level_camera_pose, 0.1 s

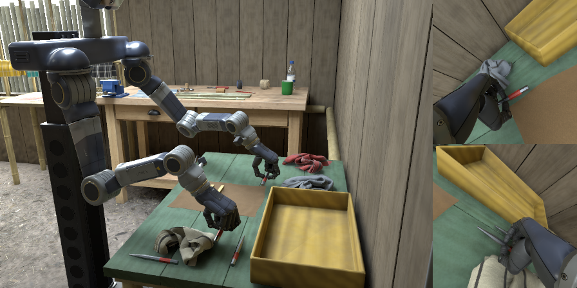R 5 546 906, 0 100 0, 95 0 -30, 1, tips 18 34 106, 19 56 108, 6 44 64, -10 42 57, -22 41 52. L 172 544 1260, 0 100 0, -96 0 29, 1, tips 17 -34 106, 19 -56 108, 6 -45 64, -10 -42 57, -22 -42 52. Base. Camera 580, -1 30 95, 100 2 0
R501636476500600500595500470001t500500500i500500500m500500500r500500500l500500500 L543636565500600500404500529001t500500500i500500500m500500500r500500500l500500500 B500500500

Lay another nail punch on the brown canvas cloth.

R501636476500600500595500470000t501504498i501496498m500500501l501499501 L535636563500600500404500529000t501497499i501504498l501501500
